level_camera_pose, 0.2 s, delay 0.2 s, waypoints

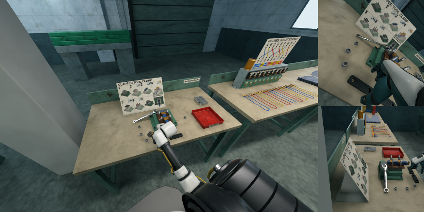R 9 656 445, 1 100 0, -29 1 96, 51, tips 15 1 124, 15 90 126, 6 43 75, -10 40 66, -22 39 59. Base. Camera 1568, 0 65 76, 100 0 0
R502664361501600500471501596051t500500500i500500500m500500500r500500500l500500500 B500500500

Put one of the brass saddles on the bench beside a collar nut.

R505644371500600500471500596029t501517483i501486482m500500501r500500499
